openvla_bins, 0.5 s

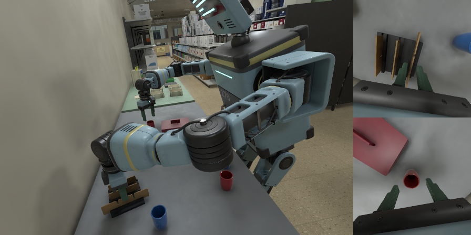R -177 -4 1090, 10 90 42, -59 40 -71, 68. L -185 270 598, 10 90 43, 41 36 -84, 24. Base. Camera 546, -10 -90 -43

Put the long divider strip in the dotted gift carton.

128 128 128 128 128 128 157 130 143 136 128 128 128 0 128 128 128
